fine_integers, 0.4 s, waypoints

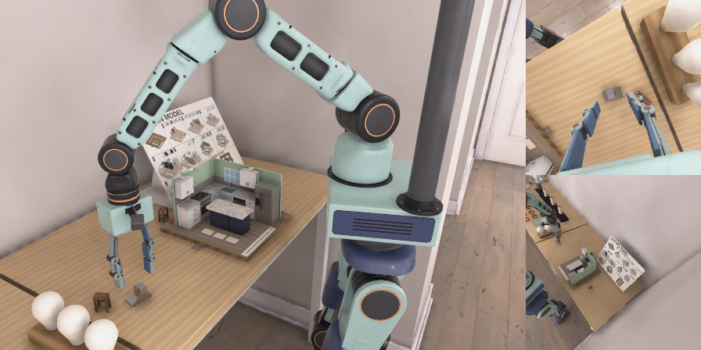R 514 210 80, 0 0 -100, 55 84 0, 62. Base. Camera 125 918 662, 13 -90 -41, -99 -15 1
51426,20982,8013,-8959,-30103,-43,6196,0,0,0

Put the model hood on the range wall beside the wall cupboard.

51398,20802,4698,-8976,-30178,-105,3796,7,15,1
